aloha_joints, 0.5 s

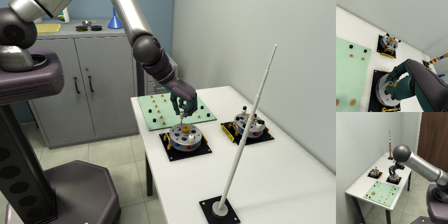R joints -4 55 -55 110 113 36 -89, 477 -301 99, 0 0 -100, 82 -57 0, 9, tips 15 34 125, 24 57 126, 6 59 125, -10 41 60, -21 40 55. Torso joints 663. Base. Camera 151 -760 486, 42 71 -57, 87 -48 4
[-0.071, 0.965, -0.964, 1.925, 1.973, 0.630, -1.552, 0.09, 0.015, 0.034, 0.125, 0.024, 0.057, 0.126, 0.006, 0.059, 0.125, -0.010, 0.041, 0.060, -0.021, 0.040, 0.055, 0.663, 0.000, 0.000, 0.000]

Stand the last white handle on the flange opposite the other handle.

[-0.067, 0.977, -0.959, 1.925, 1.993, 0.633, -1.566, 0.00, 0.016, 0.040, 0.123, 0.023, 0.054, 0.124, 0.006, 0.057, 0.125, -0.010, 0.041, 0.060, -0.021, 0.040, 0.054, 0.663, 0.000, 0.000, 0.000]
